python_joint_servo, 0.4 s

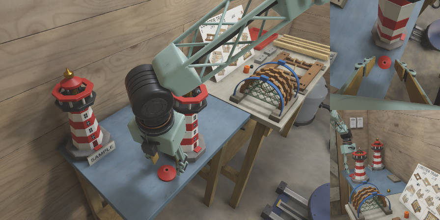R joints -52 67 60 -13 62 -47, 683 714 60, 7 -24 -97, -96 -27 0, 78. Torso joints 179. Camera 375 1061 664, 52 -57 -64, -74 -67 0
arm.servo_j([-0.901, 1.172, 1.056, -0.233, 1.079, -0.818])
arm.gripper.move(0.078)
torso.move(0.179)

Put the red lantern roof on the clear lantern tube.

arm.servo_j([-0.901, 1.204, 1.050, -0.237, 1.053, -0.811])
